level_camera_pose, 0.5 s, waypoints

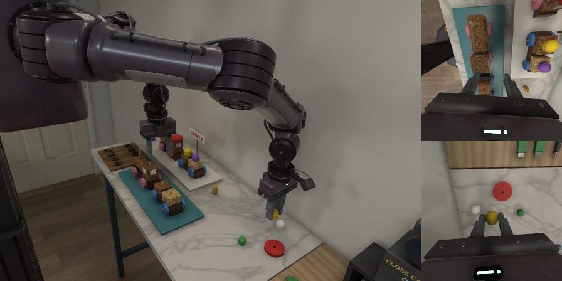R 201 517 627, 1 100 0, -78 1 -63, 28. L -157 466 852, 2 100 -5, 89 0 45, 53. Base. Camera 604, 2 43 90, 100 -4 0
R550629407501600500422501437028 L461616463502600495589500545053 B500500500

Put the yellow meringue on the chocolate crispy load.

R517623420501600500426501432027 L451609498501600497594500535046
